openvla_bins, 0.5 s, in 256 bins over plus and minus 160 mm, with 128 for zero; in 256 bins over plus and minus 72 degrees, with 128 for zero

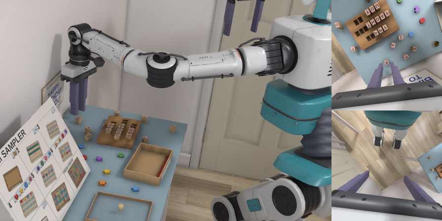R 275 -295 1804, -12 88 45, -80 18 -57, 128. L -290 -5 1620, -11 89 45, -47 35 -81, 29. Base. Camera 817, 12 -88 -45

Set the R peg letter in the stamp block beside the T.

128 128 128 128 128 128 255 127 135 132 128 128 128 57 128 128 128
